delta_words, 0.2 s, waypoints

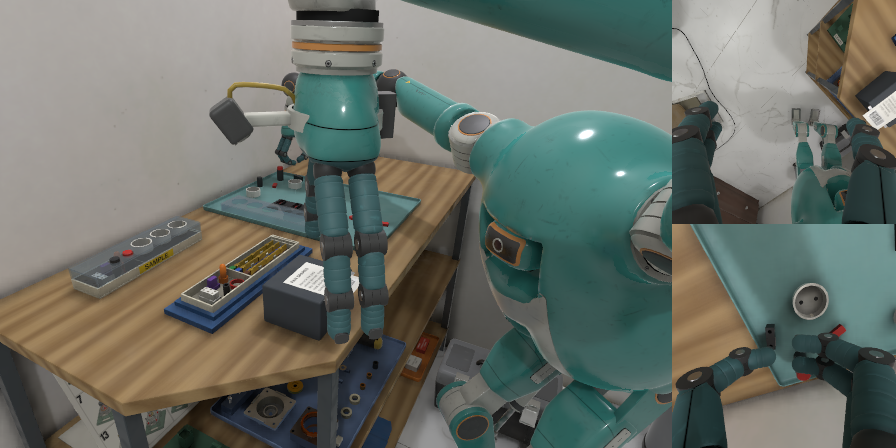R -117 395 1290, 0 100 0, -72 0 -70, 14, tips 0 -16 129, 12 15 131, -12 15 130. L 1 173 300, 0 100 0, -23 0 97, 126, tips 0 75 145, 12 -74 147, -12 -74 147. Base. Camera 462, 1 42 91, 100 -3 0

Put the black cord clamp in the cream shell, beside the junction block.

R right 4 down 12 away 23 cw 1 close 1t500500500i500500500m500499500 L right 0 B500500500
